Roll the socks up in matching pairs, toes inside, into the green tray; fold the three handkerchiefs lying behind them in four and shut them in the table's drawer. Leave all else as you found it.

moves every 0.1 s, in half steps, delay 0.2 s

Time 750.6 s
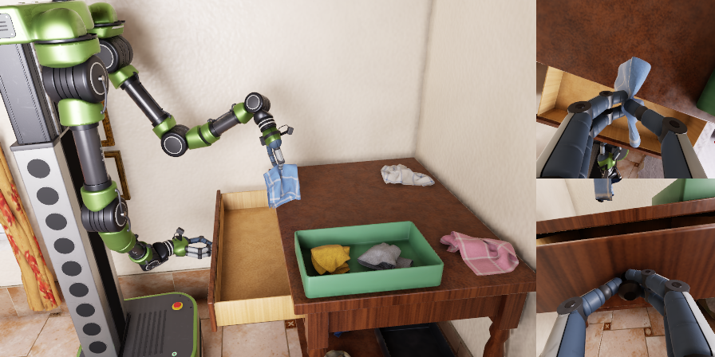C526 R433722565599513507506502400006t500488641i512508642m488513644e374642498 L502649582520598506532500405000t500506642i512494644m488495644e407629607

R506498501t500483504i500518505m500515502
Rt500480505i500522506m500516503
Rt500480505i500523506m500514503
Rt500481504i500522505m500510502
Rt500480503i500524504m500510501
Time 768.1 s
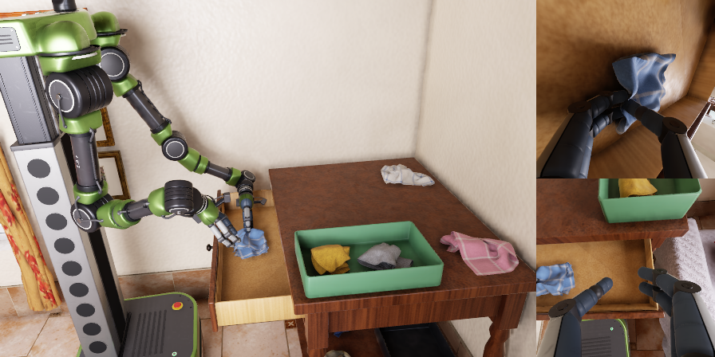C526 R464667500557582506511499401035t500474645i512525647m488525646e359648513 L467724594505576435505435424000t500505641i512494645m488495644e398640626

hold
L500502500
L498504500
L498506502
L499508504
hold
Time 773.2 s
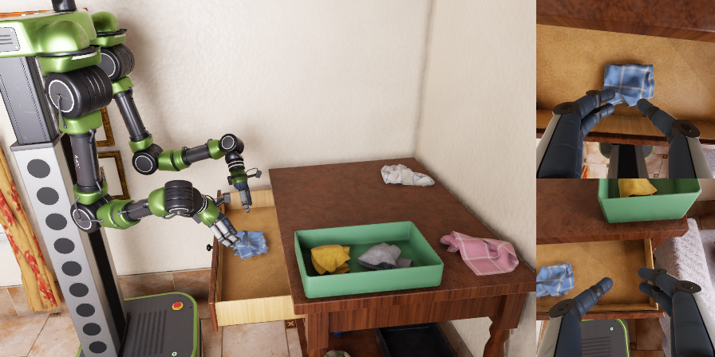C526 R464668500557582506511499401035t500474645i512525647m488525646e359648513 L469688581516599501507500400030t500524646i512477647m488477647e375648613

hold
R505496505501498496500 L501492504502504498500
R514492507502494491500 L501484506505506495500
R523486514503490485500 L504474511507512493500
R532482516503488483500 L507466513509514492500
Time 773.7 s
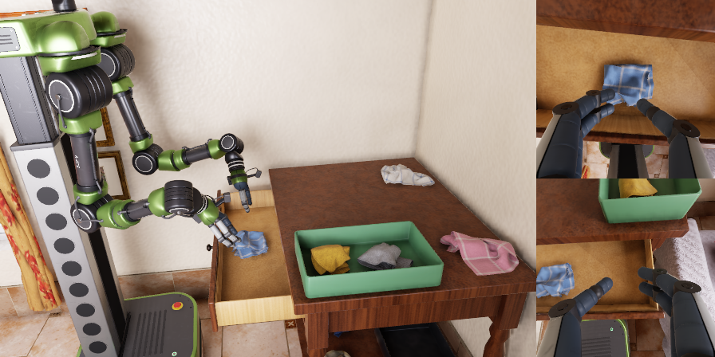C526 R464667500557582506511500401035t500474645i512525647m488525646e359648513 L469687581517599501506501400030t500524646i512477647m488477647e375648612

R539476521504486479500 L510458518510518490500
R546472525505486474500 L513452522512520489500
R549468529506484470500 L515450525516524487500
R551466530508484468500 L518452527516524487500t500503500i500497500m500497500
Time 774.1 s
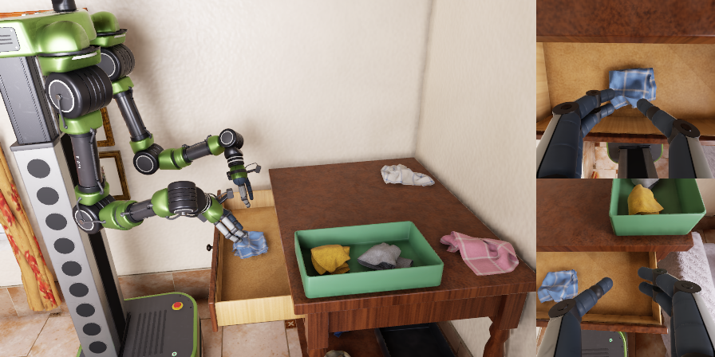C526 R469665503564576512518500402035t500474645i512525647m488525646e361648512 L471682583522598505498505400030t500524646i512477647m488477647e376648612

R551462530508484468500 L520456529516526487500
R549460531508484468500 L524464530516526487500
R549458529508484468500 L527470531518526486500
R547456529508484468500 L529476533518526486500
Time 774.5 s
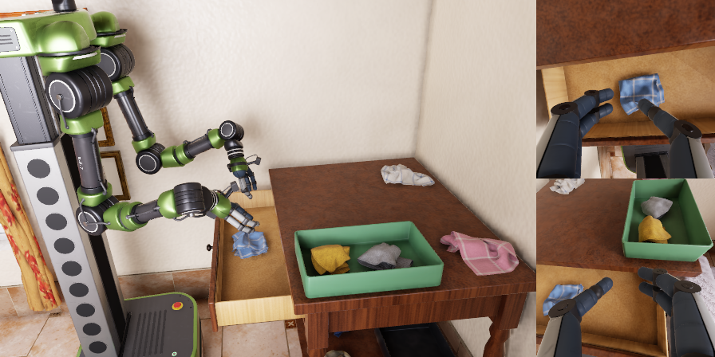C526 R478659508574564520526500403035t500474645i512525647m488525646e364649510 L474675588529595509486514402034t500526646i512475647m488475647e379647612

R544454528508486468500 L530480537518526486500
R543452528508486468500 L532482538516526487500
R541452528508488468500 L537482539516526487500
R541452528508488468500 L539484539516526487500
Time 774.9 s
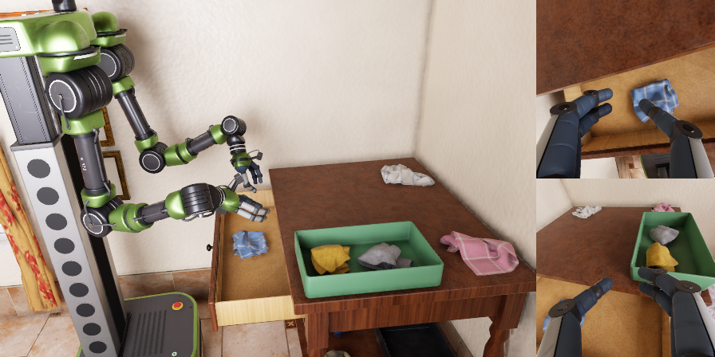C526 R486652512582550529534499406035t500474645i512525647m488525646e368649509 L479672593538592513473524407036t500527646i512474647m488474647e382647612

R538450527508490468500 L541484541515526485500
R538450525508490468500 L543486542517526484500
R535448523508490468500 L548486543517526484500
R533448522508492468500 L550488545518524486500
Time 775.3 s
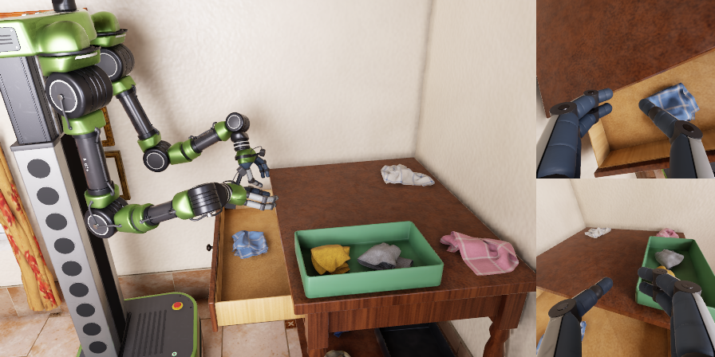C526 R492645517587534536539496408035t500474645i512525647m488525646e372649507 L485669599547587514463534413036t500527646i512474647m488474647e385646613

R533448522508492468500 L552488546516526487500
R531446520510494467500 L555490548516526487500
R530448518510494469500 L557490550515526485500
R528446517510494469500 L559492551517526484500
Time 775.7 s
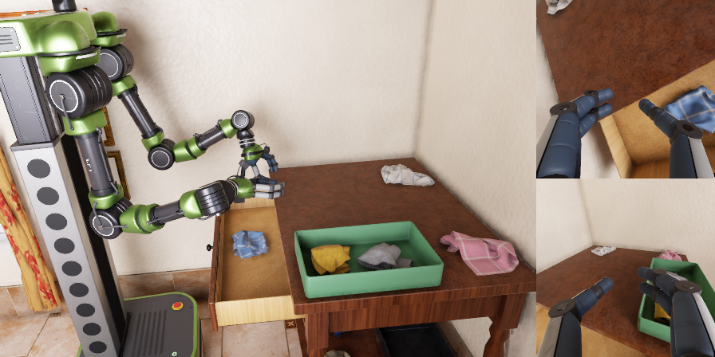C526 R498636520590518541542493410035t500474645i512525647m488525646e376649506 L494667606555582515455544423036t500527646i512474647m488474647e390644614

R526446515508496472500 L560494553518524486500
R523450514508496472500 L559494551516524487500
R521454512507498476500 L555496548514522487500
R518460510508498478500 L549496541512520489500
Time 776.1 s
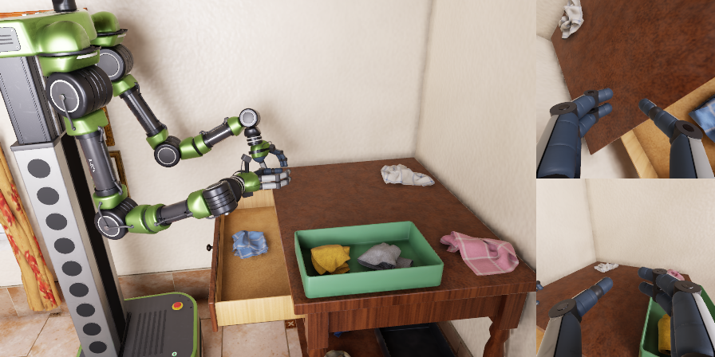C526 R503628523590501544544491411035t500474645i512525647m488525646e380649505 L503666614563576513448554434036t500527646i512474647m488474647e395642616

R514466509507498482500 L540498535511516492500
R509472506505498485500 L534496528509512492500
L520498518
hold
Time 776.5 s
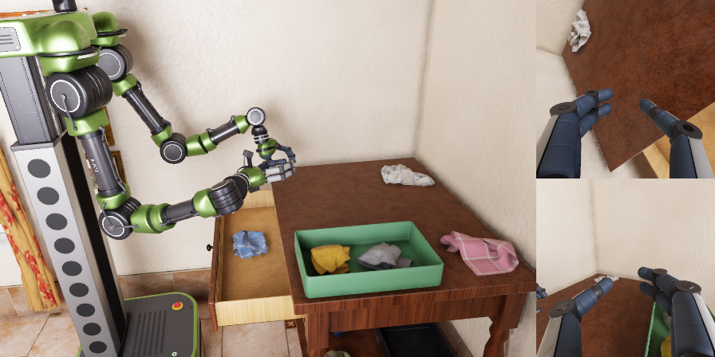C526 R506622525589489545544489411035t500474645i512525647m488525646e383649504 L511666620568572511445561443036t500527646i512474647m488474647e400640618

hold
hold
hold
R498498500 B502500500
B508500500
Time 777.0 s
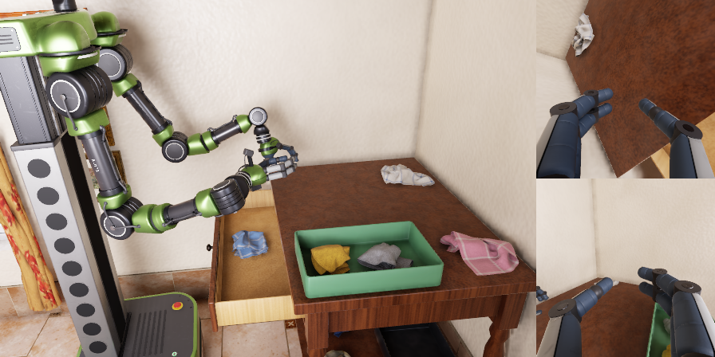C526 R507620525588486545544489411035t500474645i512525647m488525646e384649504 L513666622570571511445563445036t500527646i512474647m488474647e401639619

B518500500
B528500500
B537500500
B544500500
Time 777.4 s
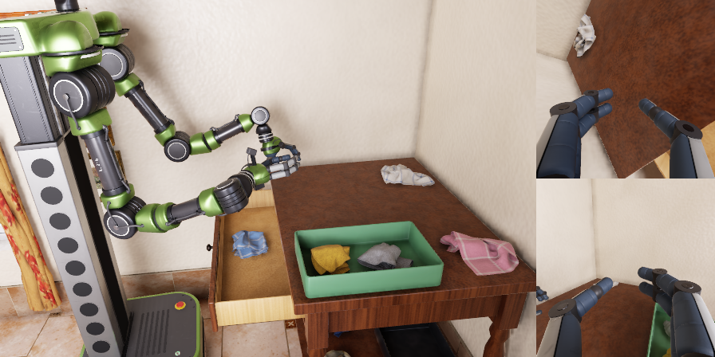C526 R510620525588486545544489411035t500474645i512525647m488525646e387649504 L517665622570570511445563445036t500527646i512474647m488474647e405639619

B550500500
B554500501
B557500501
B558500500
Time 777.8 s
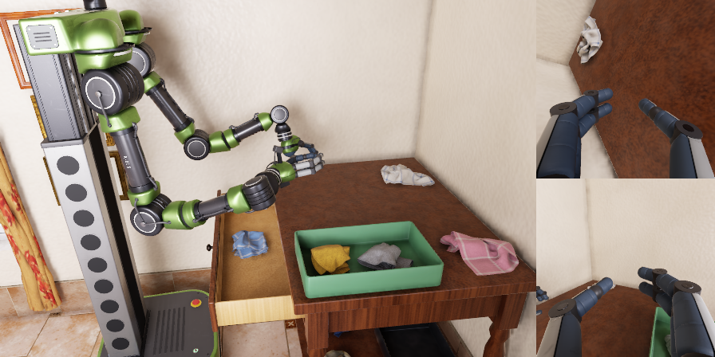C526 R530620528588486545544489411035t500474645i512525647m488525646e405649507 L537666625570571511445563445036t500527646i512474647m488474647e422639622

B558500500
B557500500
B554500500
B549500500
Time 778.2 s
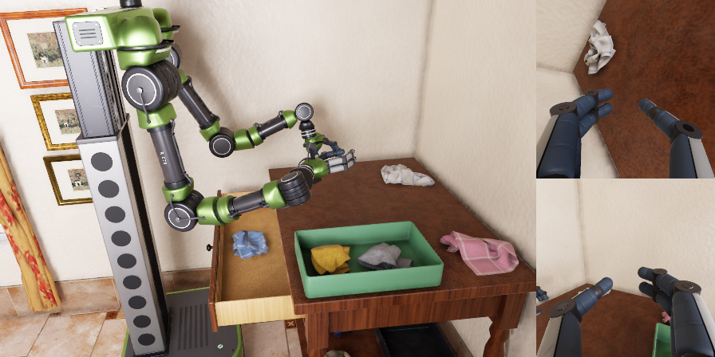C526 R554620532588486545544489411035t500474645i512525647m488525646e429649510 L561666629570571511445563445036t500527646i512474647m488474647e446639625

B542500501
B534500500
B525500500
B516500500
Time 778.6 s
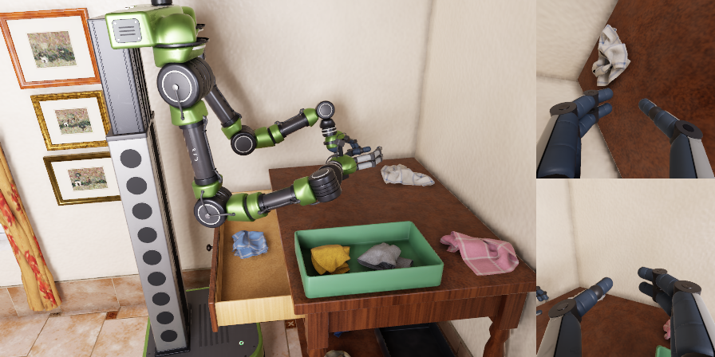C526 R574620535588486545544489411035t500474645i512525647m488525646e449649514 L580666632570571511445563445036t500527646i512474647m488474647e466639628

hold
hold
hold
hold
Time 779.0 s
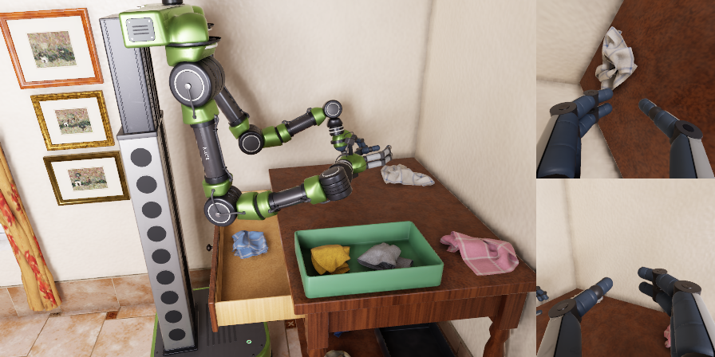C526 R579620536588486545544489411035t500474645i512525647m488525646e456649515 L586666633570571511445563445036t500527646i512474647m488474647e473639630

hold
hold
hold
hold
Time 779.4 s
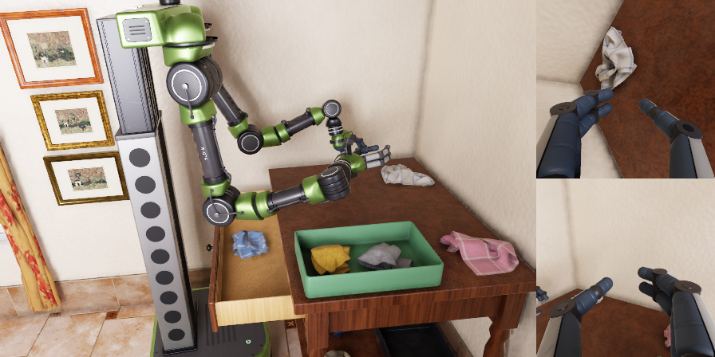C526 R579620536588486545544489411035t500474645i512525647m488525646e456649515 L585666633570571511445563445036t500527646i512474647m488474647e473639630

hold
hold
hold
hold
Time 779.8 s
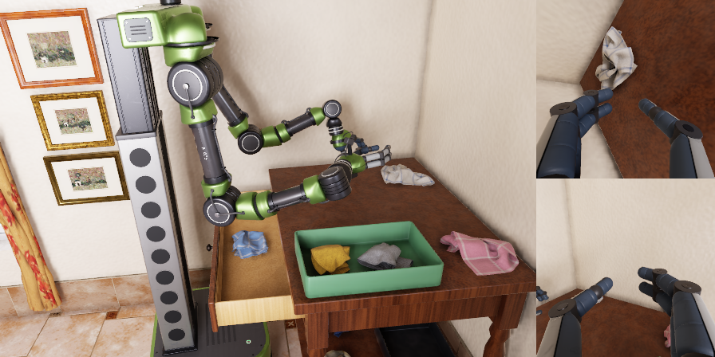C526 R579620536588486545544489411035t500474645i512525647m488525646e456649515 L585666633570571511445563445036t500527646i512474647m488474647e473639630

E509495
E531481
E559464
E576454
E571457
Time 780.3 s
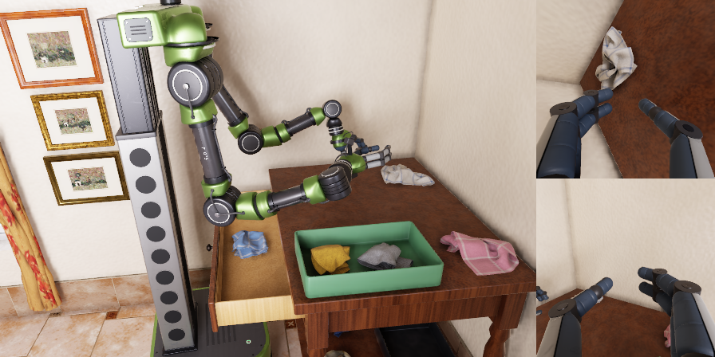C526 R579620536588486545544489411035t500474645i512525647m488525646e457649515 L586666633570571511445563445036t500527646i512474647m488474647e473639630

E547472
hold
hold
hold
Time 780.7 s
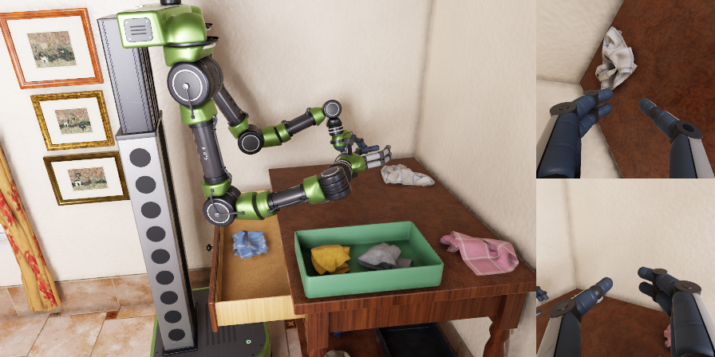C526 R579620536588486545544489411035t500474645i512525647m488525646e457649515 L586666633570571511445563445036t500527646i512474647m488474647e473639630

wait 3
L502508498502502498500t500499500i500501500m500501500
L507518497504504499500
L511530494506506499500
L515536492509508497500
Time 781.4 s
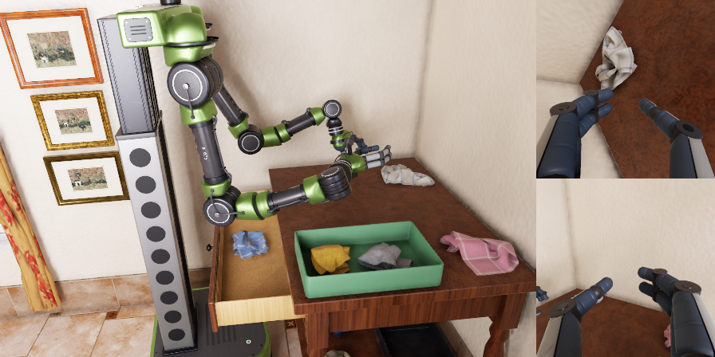C526 R579620536588486545544489411035t500474645i512525647m488525646e456649515 L586666633570571511445563445035t500527646i512474647m488474647e473639630

L517540492510508498500
L517544492512510498500
L518544490510510498500
L518544490510510498500
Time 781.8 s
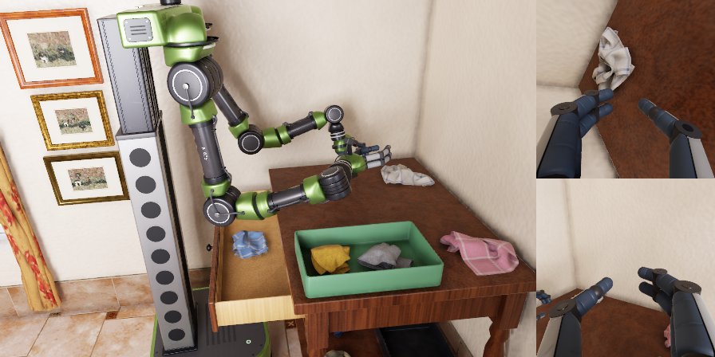C526 R579620536588486545544489411035t500474645i512525647m488525646e456649515 L588671632571569511444566450034t500526646i512475647m488475647e474639629

L515540492510508498500
L513534494509508497500
L509522495
hold
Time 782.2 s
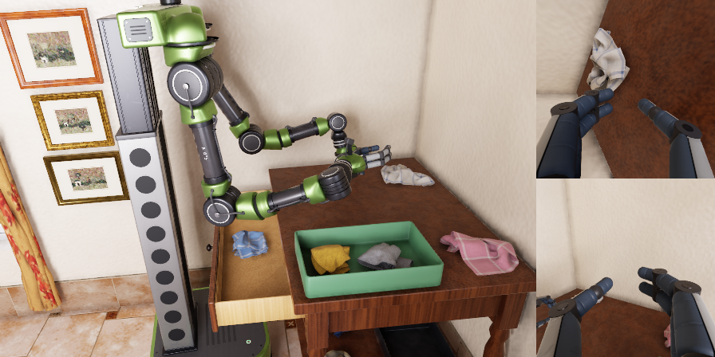C526 R579620536588486545544489411035t500474645i512525647m488525646e456649515 L591678630572568512442569457034t500526646i512475647m488475647e475638628

hold
L498500500
hold
hold
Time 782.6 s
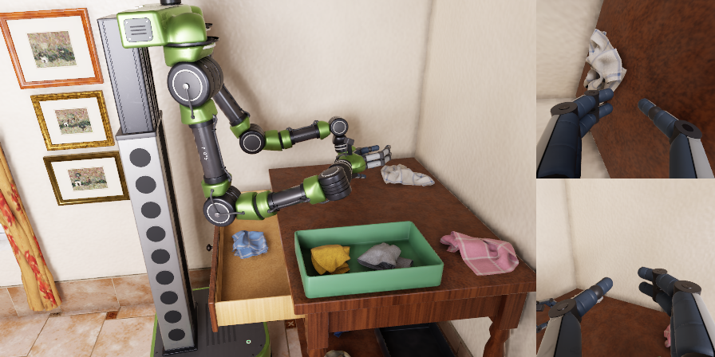C526 R579620536588486545544489411035t500474645i512525647m488525646e456649515 L592681630573567511442571460034t500526646i512475647m488475647e476638628

L507504497504498501500t500497499i500502499m500503499
L515508492508498501500t500493498i500505499m500506499
L528514486512498502500t500497499i500502499m500503499
L537518481516496504500t500495499i500505499m500504499
L541522484518496505500t500503501i500499500m500498500
L545520484519496505500t500503501i500498501m500498501
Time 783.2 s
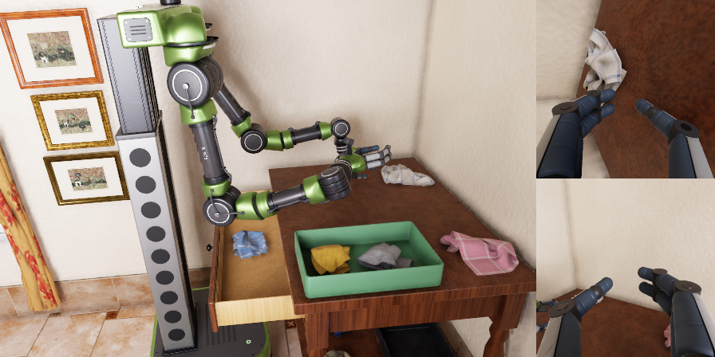C526 R579620536588486545544489411035t500474645i512525647m488525646e456649515 L595682629573567514442572462026t500521644i512478646m488479646e478637627

L544518490519496505500
L544514492519496505500
L541510496518494505500
L538506502516496504500
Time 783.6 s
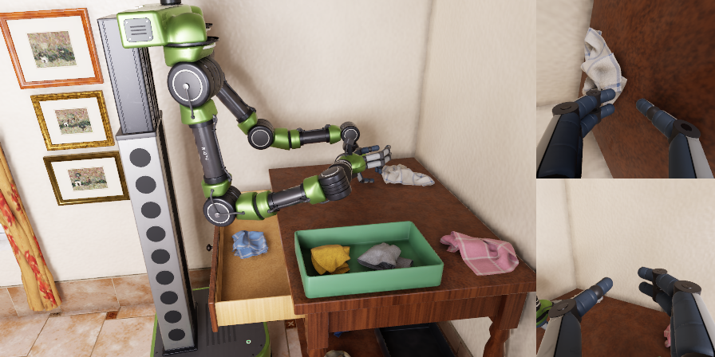C526 R579620536588486545544489411035t500474645i512525647m488525646e456649515 L601686627571567522440573467029t500524645i512477646m488478647e486632624

L538504506
L535502511
L528500514
L522498515
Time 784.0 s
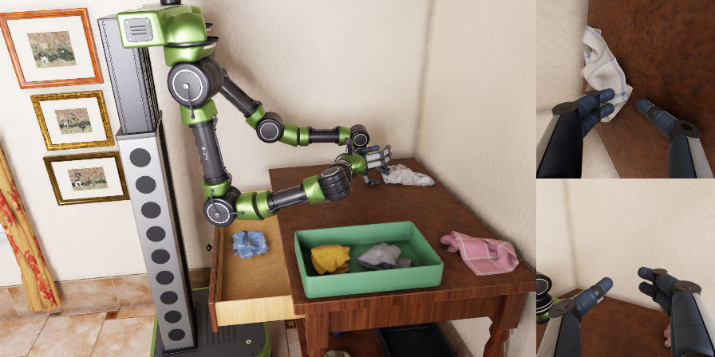C526 R579620536588486545544489411035t500474645i512525647m488525646e456649515 L608688627568567530439575473030t500524645i512477647m488477647e495624621

hold
hold
L500500502
hold
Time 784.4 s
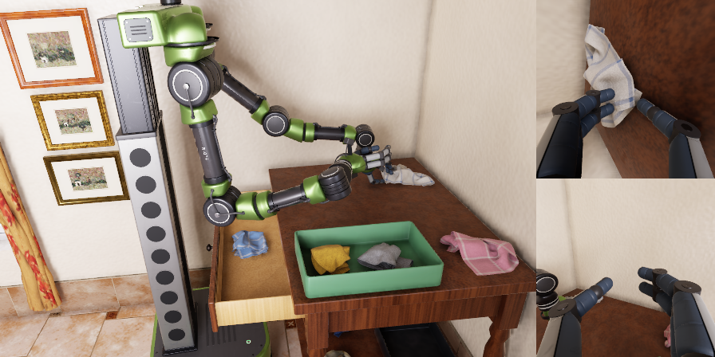C526 R579620536588486545544489411035t500474645i512525647m488525646e456649515 L613688629568566530439575473030t500524645i512477647m488477647e500619622

hold
hold
L500496502
L504496503
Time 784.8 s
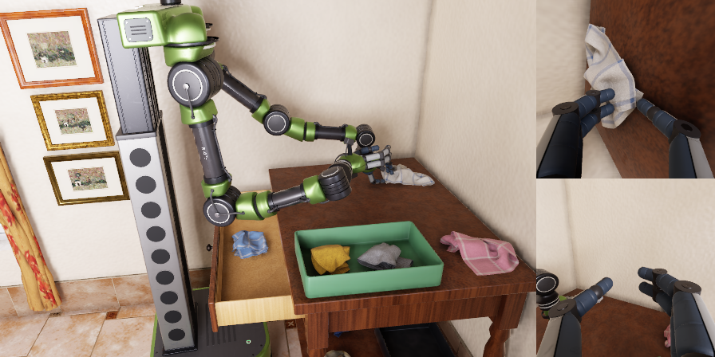C526 R579620536588486545544489411035t500474645i512525647m488525646e456649515 L613688629568567530439575473030t500524645i512477647m488477647e501618622

L507496505502500498500
L509498505
L511498508503500496500
L511498508
L511496508501500496500
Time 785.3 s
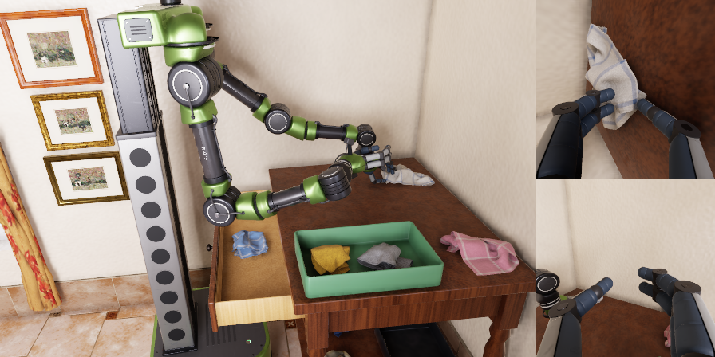C526 R579620536588486545544489411035t500474645i512525647m488525646e456649515 L614688629569566531440575474030t500524645i512477647m488477647e502617622

L511496506501502496500
L511498506
L511498506501502496500
L509496507
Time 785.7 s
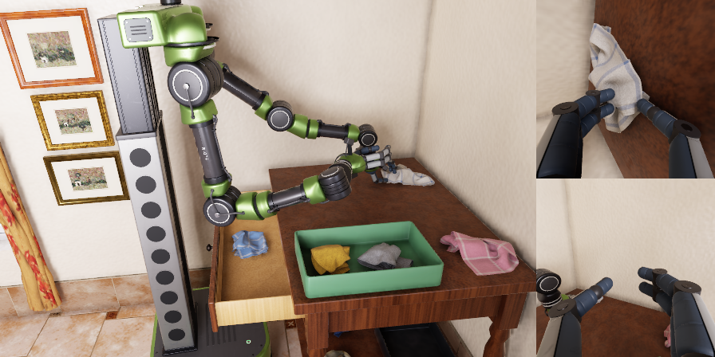C526 R579620536588486545544489411035t500474645i512525647m488525646e456649515 L616688630570565531441576474030t500524645i512477647m488477647e504614622

L507496505
hold
hold
hold
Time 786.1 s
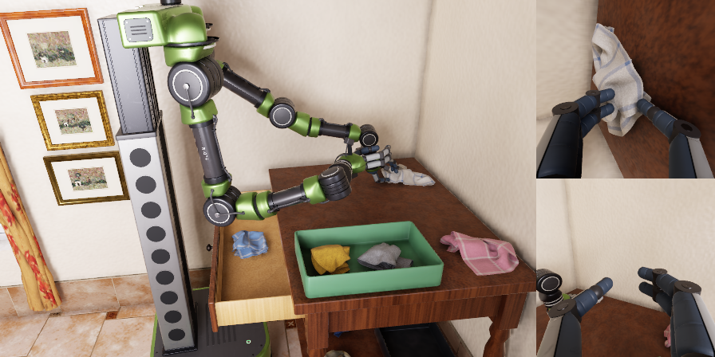C526 R579620536588486545544489411035t500474645i512525647m488525646e456649515 L618688631571564531442577475030t500524645i512477647m488477647e507611622

L496498501
hold
L496498501
hold
L492498497
L487498494
L481498489500500498500
